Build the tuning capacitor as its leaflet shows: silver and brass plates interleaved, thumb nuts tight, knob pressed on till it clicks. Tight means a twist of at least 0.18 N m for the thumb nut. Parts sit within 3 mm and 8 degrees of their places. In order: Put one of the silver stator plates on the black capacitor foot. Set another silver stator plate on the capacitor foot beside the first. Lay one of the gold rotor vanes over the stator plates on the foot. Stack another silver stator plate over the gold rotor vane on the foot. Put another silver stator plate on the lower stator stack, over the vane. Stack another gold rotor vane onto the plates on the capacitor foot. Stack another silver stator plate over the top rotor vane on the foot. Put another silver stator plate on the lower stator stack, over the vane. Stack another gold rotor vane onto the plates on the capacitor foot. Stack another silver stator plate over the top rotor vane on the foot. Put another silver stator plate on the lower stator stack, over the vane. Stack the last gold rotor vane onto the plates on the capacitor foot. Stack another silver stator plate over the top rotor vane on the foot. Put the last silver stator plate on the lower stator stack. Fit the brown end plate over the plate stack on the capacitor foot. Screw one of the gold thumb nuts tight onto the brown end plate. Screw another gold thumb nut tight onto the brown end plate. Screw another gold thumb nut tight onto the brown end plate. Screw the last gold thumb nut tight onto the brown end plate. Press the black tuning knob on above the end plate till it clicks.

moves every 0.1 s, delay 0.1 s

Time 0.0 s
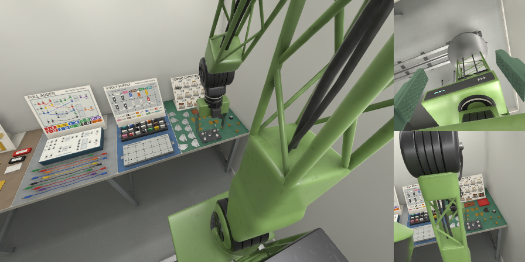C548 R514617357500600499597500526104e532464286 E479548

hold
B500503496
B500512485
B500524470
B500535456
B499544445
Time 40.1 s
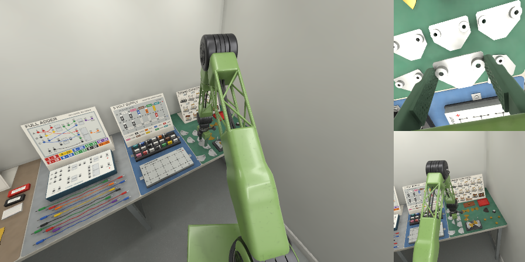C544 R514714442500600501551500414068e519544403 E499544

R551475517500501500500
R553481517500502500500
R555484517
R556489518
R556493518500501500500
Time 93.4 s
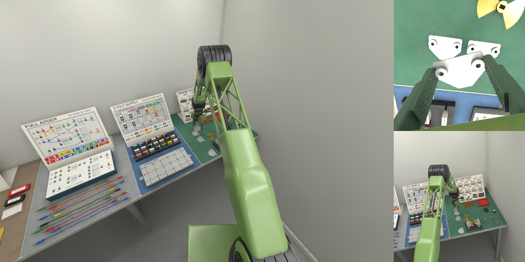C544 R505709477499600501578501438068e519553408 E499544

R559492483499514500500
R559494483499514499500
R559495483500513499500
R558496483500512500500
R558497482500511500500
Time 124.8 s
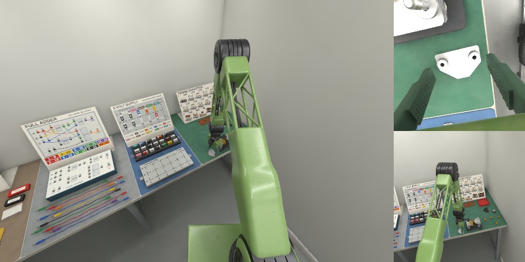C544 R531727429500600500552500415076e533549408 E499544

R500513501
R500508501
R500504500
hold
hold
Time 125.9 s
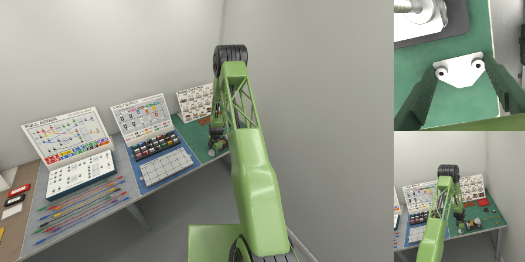C544 R531732430500600500552500415068e533554411 E499544

R500500500500500500492
hold
hold
hold
hold
R500492500
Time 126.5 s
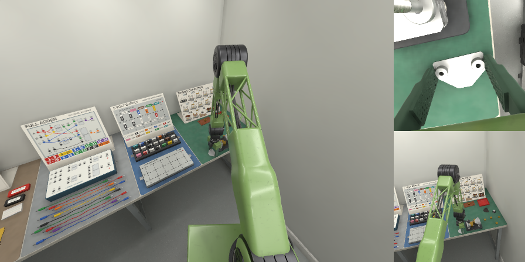C544 R531732430500600500552500415068e533554411 E499544

R500483500500499500500
R501474500500492500500
R501471502500484500500
R502475502500474500500
R502482502500466500500
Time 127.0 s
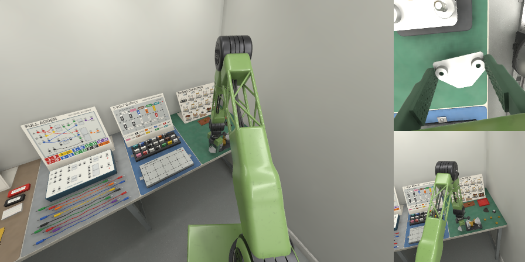C544 R531721430500600500566500425068e534545406 E499544

R501487502500462500500
R501487503500462500500
R502488503500462500500
R503489503500462500500
R502489503500462500500
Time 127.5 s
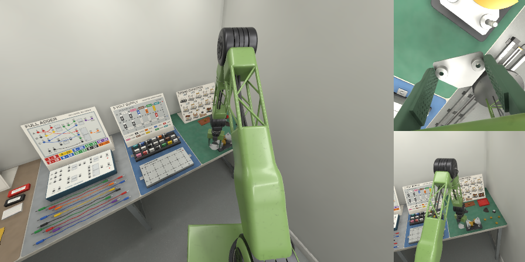C544 R533713432500600500599500486068e535539402 E499544

R502488503500462500500
R503489504500462499500
R504490505500462500500
R504491505500462500500
R505491506500462500500
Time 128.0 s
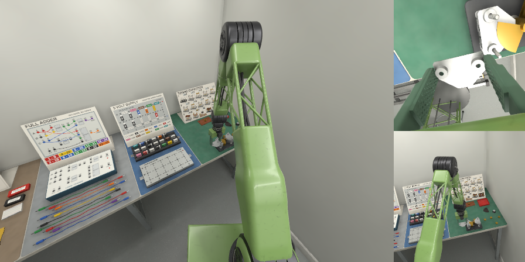C544 R534708434500600500587500549068e537534398 E499544

R505491507500462500500
R506492508500463500500
R506493508501462500500
R506494508501462500500
R507496509500462500500
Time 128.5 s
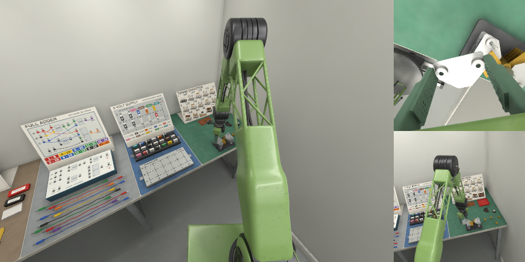C544 R537703437500600500534500594068e539532397 E499544

R508497510500462499500
R508499511500462499500
R509501512500464500500
R510505513500474500500
R510506512500485500500
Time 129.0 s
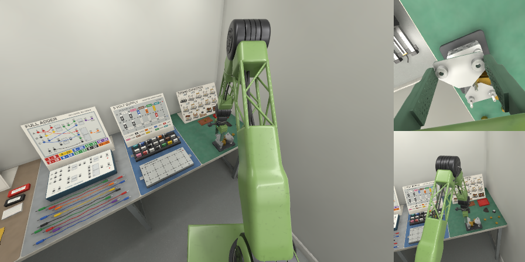C544 R541702443500600500464500593068e543532398 E499544

R505504507500493500500
hold
hold
hold
R501505500501500500500
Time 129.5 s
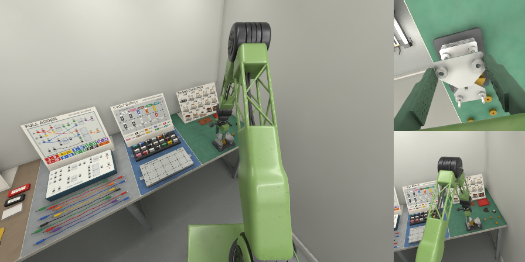C544 R543704446500600500451500587068e545535399 E499544

R500510500501500499500
R500511500501500499500
R500508500
R501506500
R500507500
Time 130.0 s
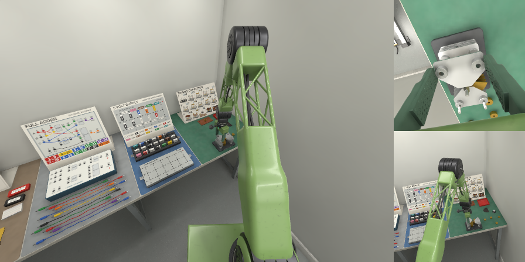C544 R544708446501600501451499587068e544538401 E499544

R499512500
R500516500
R500515501
R500509500
R500504500
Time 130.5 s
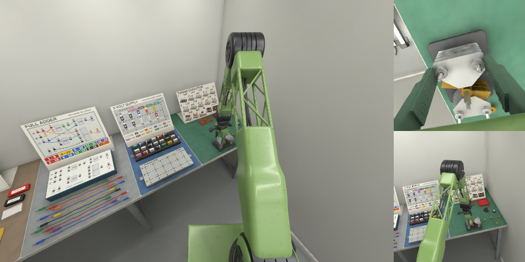C544 R544715446501600501451500587068e544543405 E499544

hold
hold
R500500500
hold
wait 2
R500500500500500500510
